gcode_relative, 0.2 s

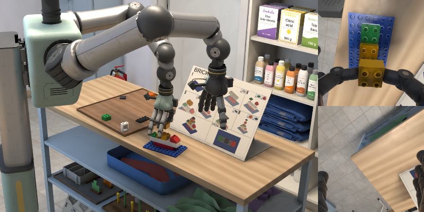R 550 -304 1142, 0 0 -100, 0 100 0, 126, tips 0 -75 145, 23 74 147, 0 74 147, -23 74 147. L 477 32 956, -1 1 -100, 74 67 0, 26, tips 0 22 128, 23 -79 145, 0 -21 130, -23 -79 145. Base. Camera -65 -1720 1835, 26 88 -39, 96 -28 1

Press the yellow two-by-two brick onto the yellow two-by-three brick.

T1 G91 G1 X0.2 Y0.4 Z0.0
T2 G91 G1 X0.0 Y-5.7 Z-7.7 A0.0 B-0.4 C-0.6 S11.0
